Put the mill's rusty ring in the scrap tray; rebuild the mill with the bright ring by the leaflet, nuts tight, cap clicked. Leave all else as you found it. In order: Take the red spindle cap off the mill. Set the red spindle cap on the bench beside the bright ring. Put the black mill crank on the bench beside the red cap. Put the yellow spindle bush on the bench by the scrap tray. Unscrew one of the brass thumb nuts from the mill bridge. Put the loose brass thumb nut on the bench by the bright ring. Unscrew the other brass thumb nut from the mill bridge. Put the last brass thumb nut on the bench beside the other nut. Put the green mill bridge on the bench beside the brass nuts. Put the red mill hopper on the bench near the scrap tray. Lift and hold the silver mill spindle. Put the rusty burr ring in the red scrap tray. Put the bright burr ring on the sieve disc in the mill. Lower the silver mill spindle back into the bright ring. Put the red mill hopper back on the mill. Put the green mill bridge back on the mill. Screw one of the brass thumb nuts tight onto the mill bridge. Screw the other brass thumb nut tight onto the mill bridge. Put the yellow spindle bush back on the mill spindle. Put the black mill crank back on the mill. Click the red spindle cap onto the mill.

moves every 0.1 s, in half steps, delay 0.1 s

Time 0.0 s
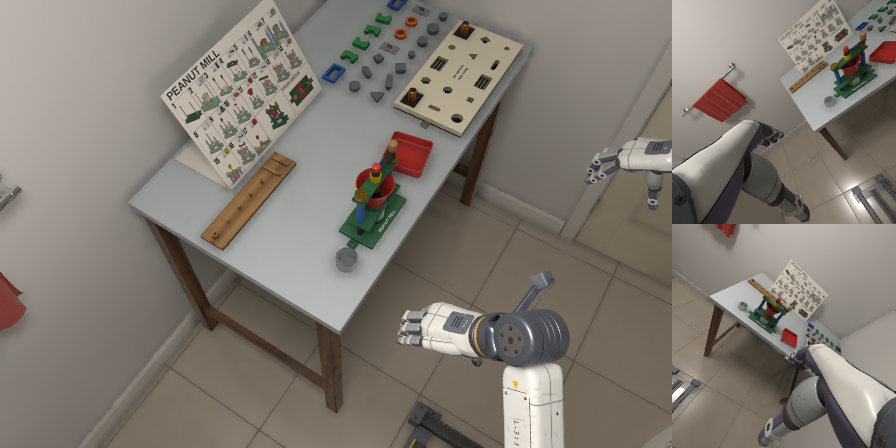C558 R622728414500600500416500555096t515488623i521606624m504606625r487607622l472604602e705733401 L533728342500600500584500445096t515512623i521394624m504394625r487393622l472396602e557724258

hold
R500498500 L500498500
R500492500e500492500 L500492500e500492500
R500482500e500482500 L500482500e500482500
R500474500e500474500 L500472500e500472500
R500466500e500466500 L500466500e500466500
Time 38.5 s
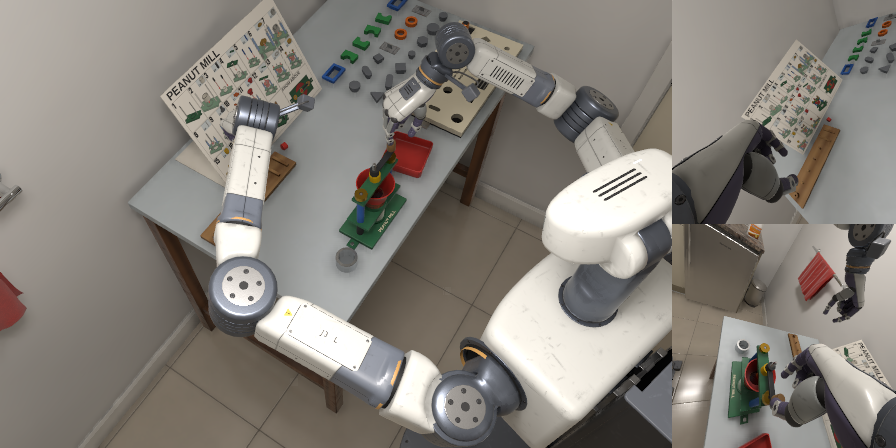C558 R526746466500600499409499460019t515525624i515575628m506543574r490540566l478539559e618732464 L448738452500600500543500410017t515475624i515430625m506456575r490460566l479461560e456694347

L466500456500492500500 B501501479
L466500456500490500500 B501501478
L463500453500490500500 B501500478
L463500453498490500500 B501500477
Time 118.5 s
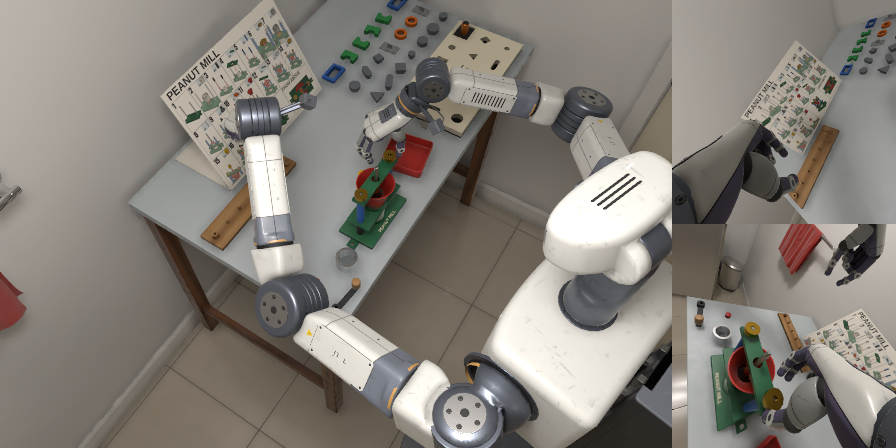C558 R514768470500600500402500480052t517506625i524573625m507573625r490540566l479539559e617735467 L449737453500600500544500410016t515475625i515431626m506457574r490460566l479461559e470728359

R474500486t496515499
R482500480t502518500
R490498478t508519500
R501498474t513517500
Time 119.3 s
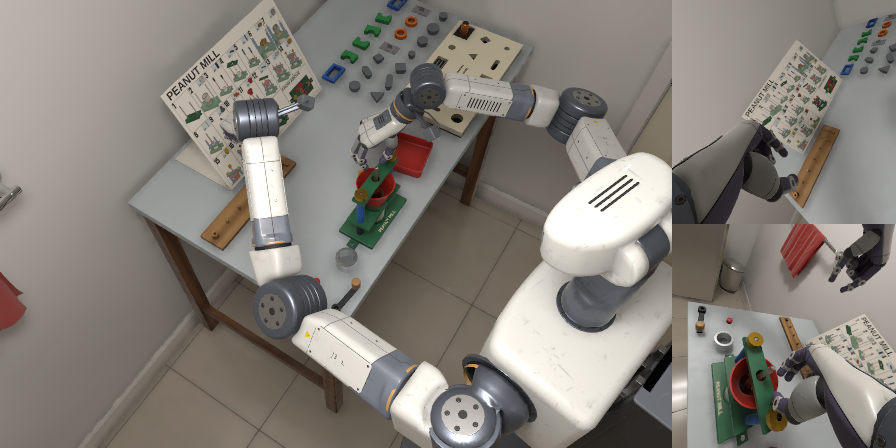C558 R512768465500600500402500479025t519533622i524573625m507573625r490540566l479539559e615735467 L449737452500600500544500410016t515475625i515431626m506457574r490460566l479461559e470728359

R523504517t499489502
R516504520t494487502
R516504522t492490502i500498500m500498500
R525502519t491495501
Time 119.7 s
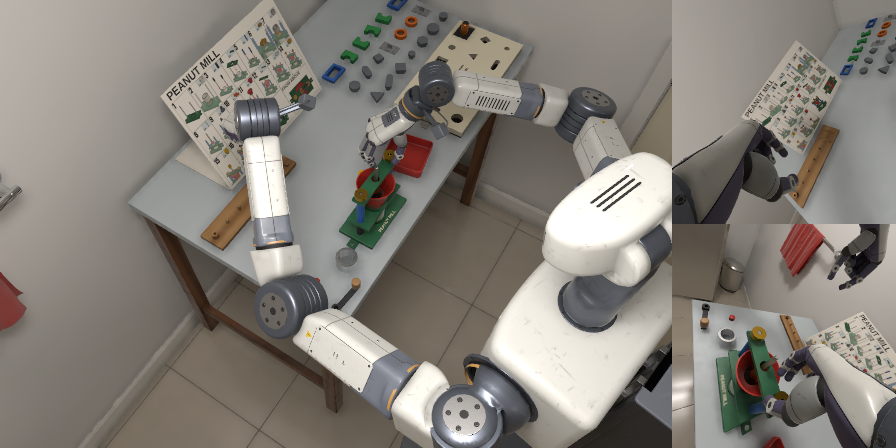C558 R516767467500600500402500479037t525521624i524573625m507573625r490540566l479539559e619735466 L449737452500600500544500410016t515475625i515431626m506457574r490460566l479461559e470728359

R522500513t489501500i500499500
Rt494502500
R504498499t498503500
hold
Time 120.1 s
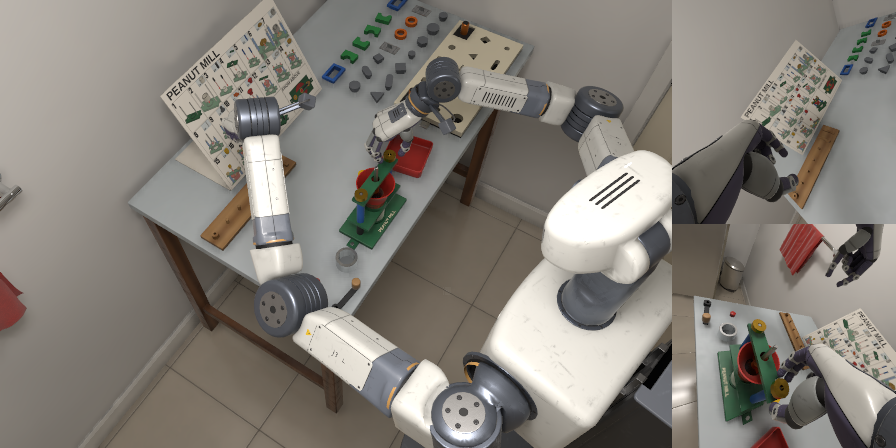C558 R520768469500600500402500480036t514520625i524571625m507571625r490540566l479539559e622735466 L449737453500600500544500410016t515475625i515431626m506457574r490460566l479461559e470728359

Rt501512500i500489500m500490500
Rt502508498i500497499m500497499
Rt501505500i500497500m500497500
Rt501510498i499495499m499495499r500500499l500500499
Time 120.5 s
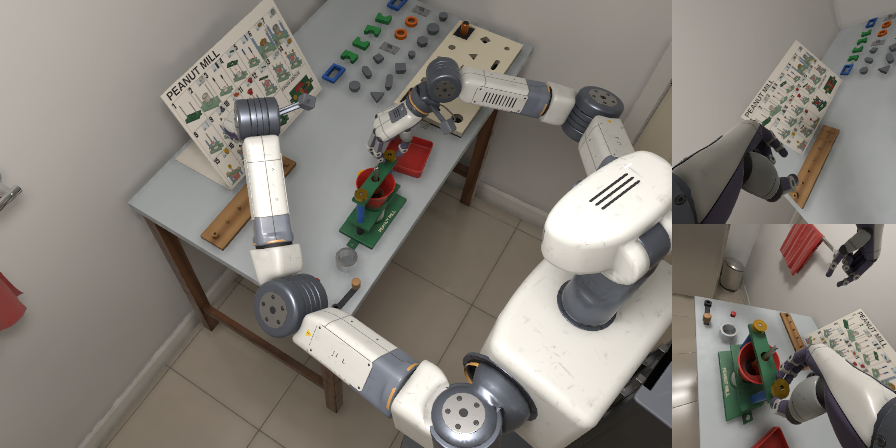C558 R520768469500600500402500479026t515527624i524567625m507568625r490540566l479539559e622735466 L449737453500600500544500410016t515475625i515431626m506457574r490460566l479461559e470728359

Rt501521494i499488497m499489496r500500497l500500497
Rt503531488i498483495m499485494l501500497
Rr500500497
Rt503530488m500485494r500500497l501501498
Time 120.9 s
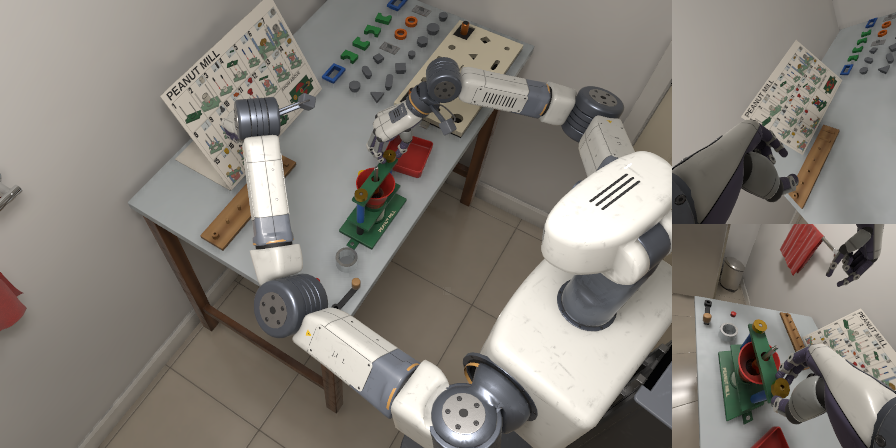C558 R520768469500600500402500479022t515529624i524566625m506566625r490540563l479539557e622735466 L449737452500600500544500410016t515475625i515431626m506457574r490460566l479461559e470728359

Ri497483495l501501498
Rr500500497l500500498
Ri497483494l500500498
R498500500500498500500r500501497l500500498
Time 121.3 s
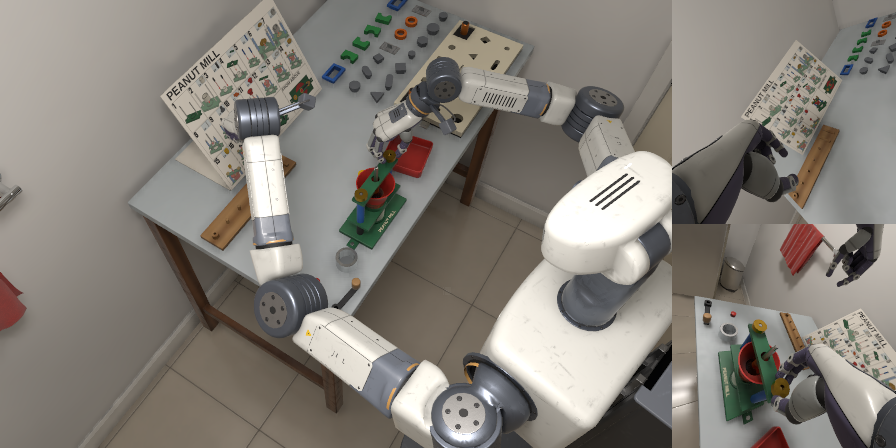C558 R520768469500600500402500479022t515529624i524566626m506566625r490540560l479540554e622735466 L449737452500600500544500410016t515475625i515431626m506457574r490460566l479461559e470728359

R498500500500488500500
R500498500500476500500l500501498
R500498500500460500500r499501498
R500496500500448500500
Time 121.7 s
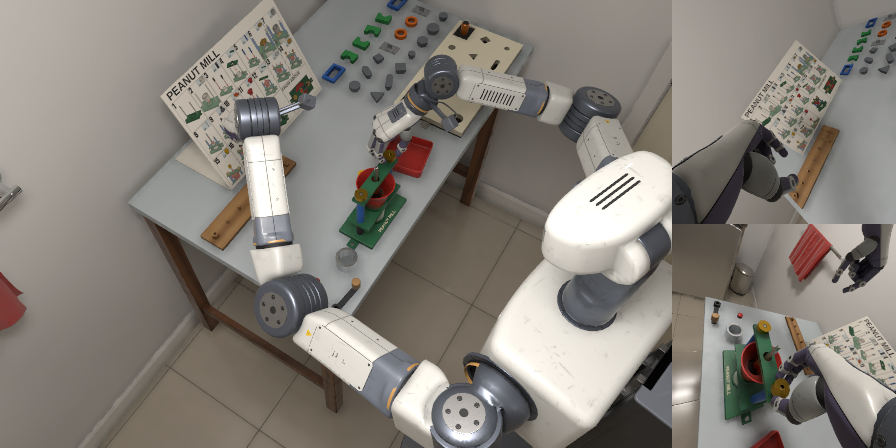C558 R520767469500600500405500468022t515529624i524565625m506566625r490541557l479541552e621735466 L449737452500600500544500410016t515475625i515431626m506457574r490460566l479461559e470728359

R500496500500444500500e458494504
R500496500500444500500r500502499l500501500
R500496500500454500500
R500498500500466500500
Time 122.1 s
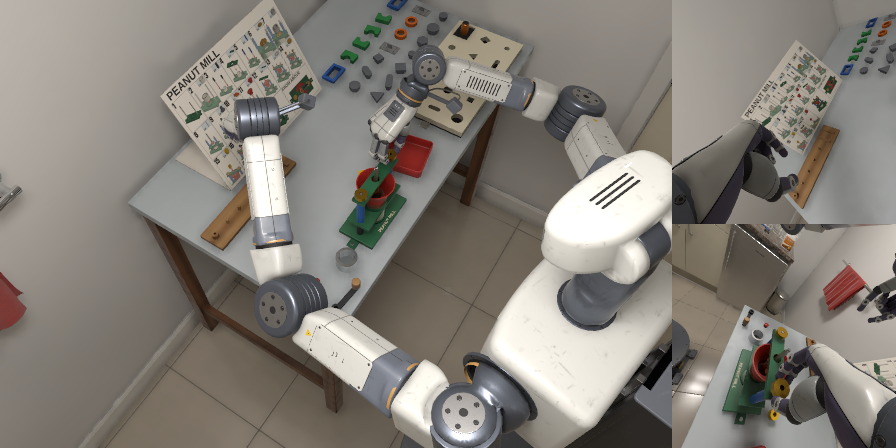C558 R520767469500600500425500434022t514529624i524565625m506565625r490543556l478542551e613734467 L449737452500600500544500410016t515475625i515431626m506457574r490460566l479461559e470728359

R500498500500482500500
hold
R500500500
hold
hold
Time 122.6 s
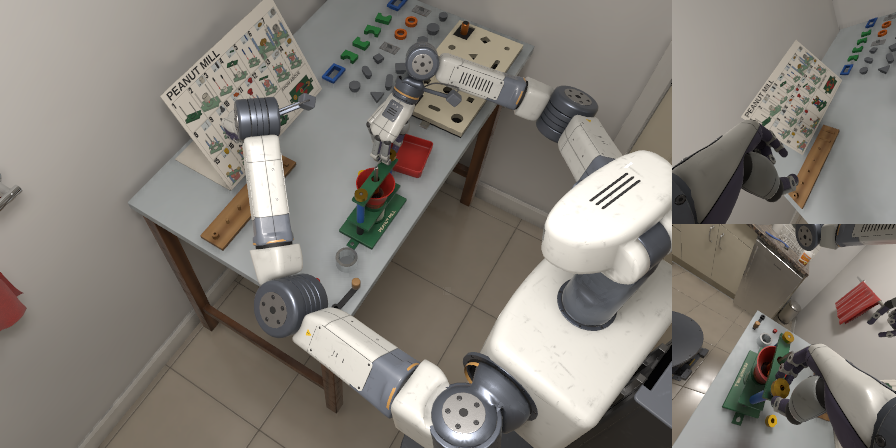C558 R520766469500600500433500426022t514529624i524565625m506565625r490543556l478542551e609734467 L449737452500600500544500410016t515475625i515431626m506457574r490460566l479461559e470728359

hold
R500482500500506500500t503528489i498485495m499486495
R496462497500512500500t502525491i498487496m499488496
R490444490500524500500t502523492i498488496m500489496
R481442482500534500500t502521493
R468450475500540500500t502520494i498489497m500490496
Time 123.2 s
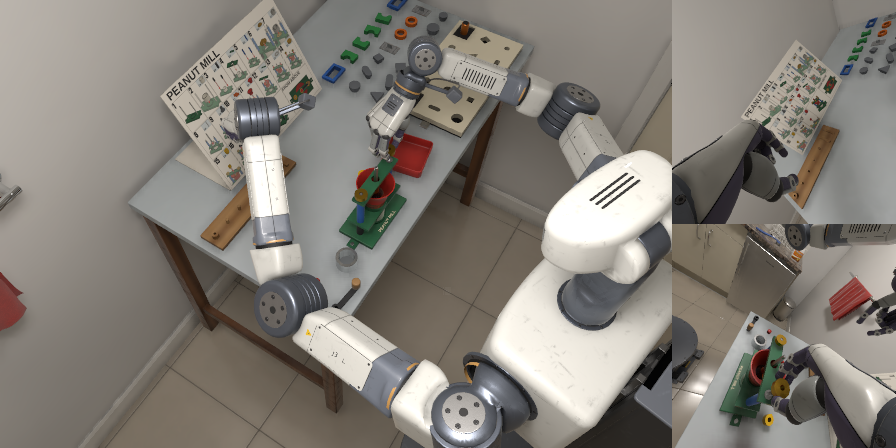C558 R519760468500600500426500433022t514529624i524565625m506566625r490543556l478542551e610732467 L449737453500600500544500410016t515475625i515431626m506457574r490460566l479461559e470728359

R459460469500540500500t502519494
R453474462500538500500i498490497m500491496e483482503
R449484461500540500500
R449496459500540500500t502518495
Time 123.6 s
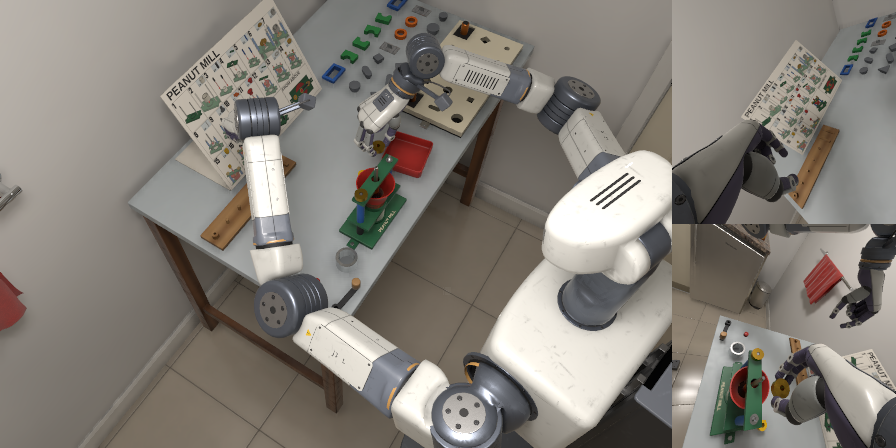C558 R511751462500600500410500456022t514528624i524565625m506566625r490543556l478542551e608728468 L449737452500600500544500410016t515475625i515431626m506457574r490460566l479461559e470728359

R449504459500540500500
R449512459500540502500
R451520459500540502500i498491497m499492497
R455528462500540500500
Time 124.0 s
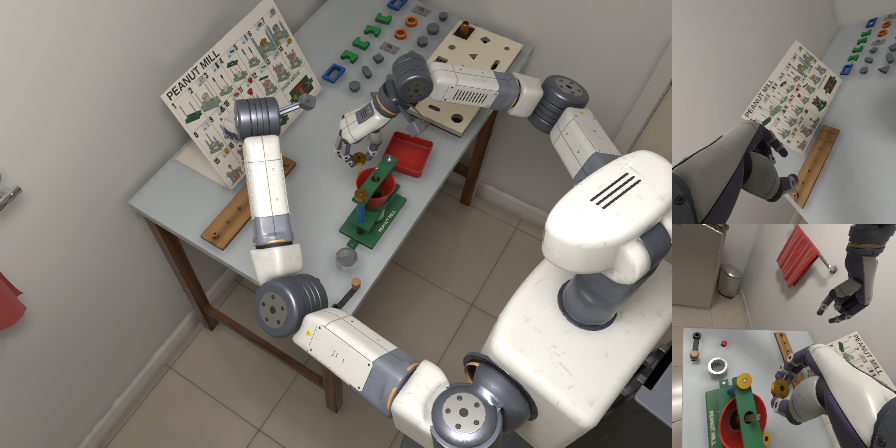C558 R500752454500600500401500483023t514528625i524565625m507566625r490543556l478542551e601728467 L449737452500600500544500410016t515475625i515431626m506457574r490460566l479461559e470728359

R454534464500540500500
R458540467500540500500
R461544469500540500500
R465550472500540500500
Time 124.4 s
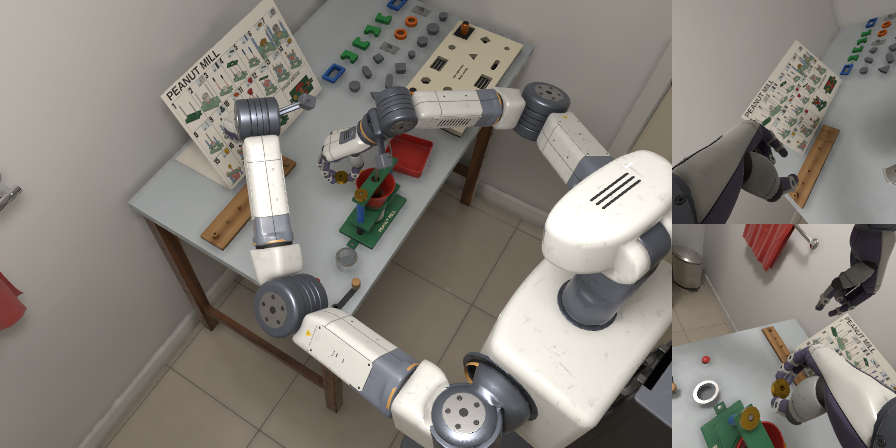C558 R491759446500600500401500512023t514528624i524565625m506566625r490543556l478542551e593730465 L449737452500600500544500410016t515475625i515431626m506457574r490460566l479461559e470728359

R469552473500540502500
R472554476500540500500
R476558479500540500500e460526477
R477560483500540500500e462526476
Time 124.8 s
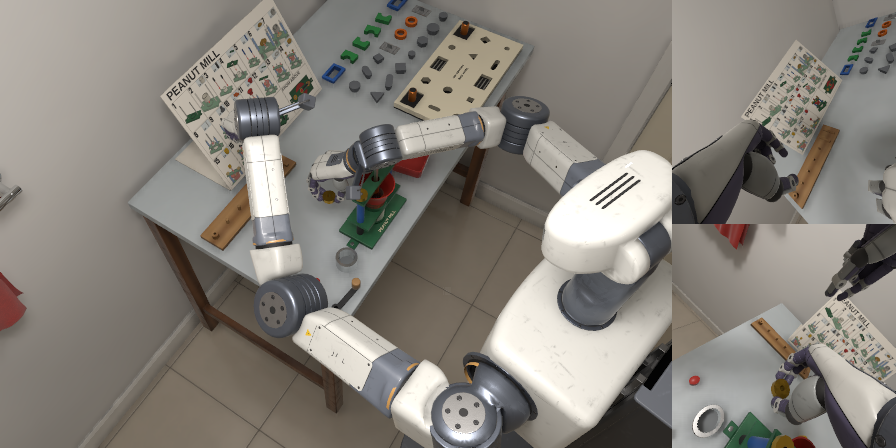C558 R484770441500600500408500540023t514528624i524565625m506566625r490543556l478542551e584736461 L449737452500600500544500410016t515475625i515431626m506457574r490460566l479461559e470728359

R481564486500540500500
R484564487500540500500
R488564489500540500500
R489564492500540500500
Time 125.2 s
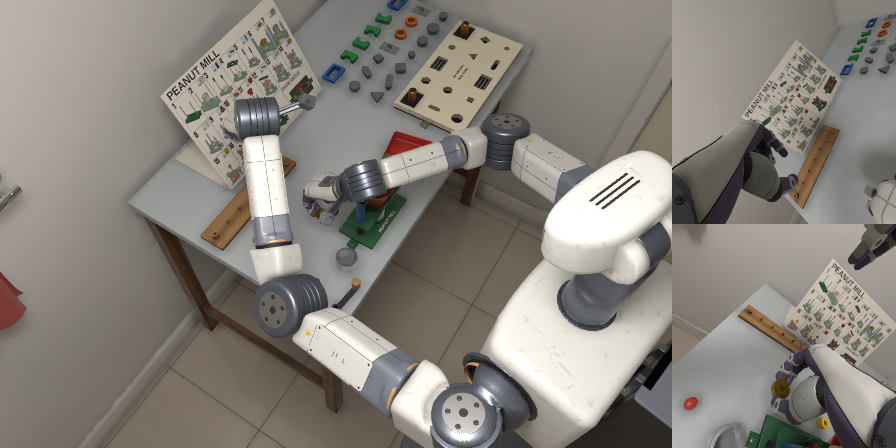C558 R480782438500600500423500564023t514528624i524565625m506566625r490543556l478542551e576743455 L449737452500600500544500410016t515475625i515431626m506457574r490460566l479461559e470728359

R491566492502540500500
R493566494502538500500e471530463
R495564495500538500500e473528464
R498560498500536500500e477528464
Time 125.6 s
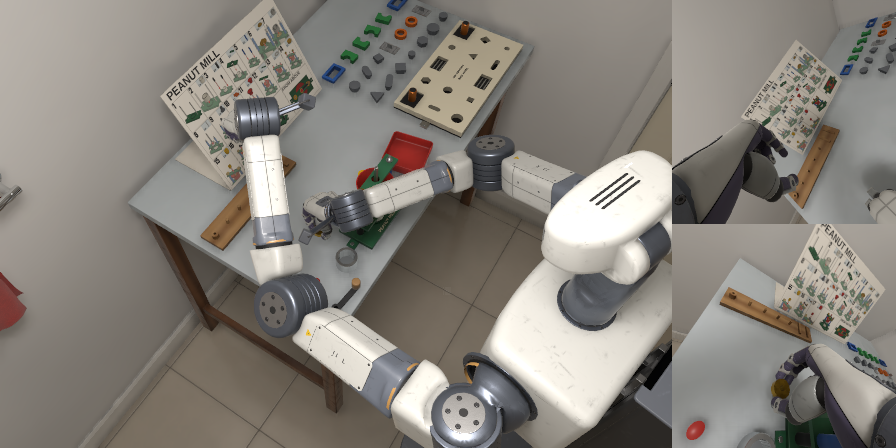C558 R478796436500600500444500583023t514528624i524565625m506566625r490543556l478542551e570750447 L449737452500600500544500410016t515475625i515431626m506457574r490460566l479461559e470728359

R498554498500530500500e480526467
R500542500500516500500
R500528500
R500514500
